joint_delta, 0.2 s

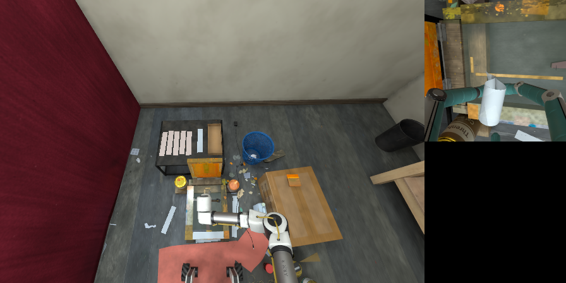R joints 89 15 -107 89 42 -67 -60, 670 42 263, 22 0 -98, -85 49 -19, 48, tips 0 -7 200, 6 4 200, -66 39 200. Torso joints 25. Base. Head 0 62. Camera 507 -4 1458, 46 0 -89, 0 -100 0

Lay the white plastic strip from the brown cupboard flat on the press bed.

R473470490435472538497498t500501500i499499500m500500500 B500500500 E501500
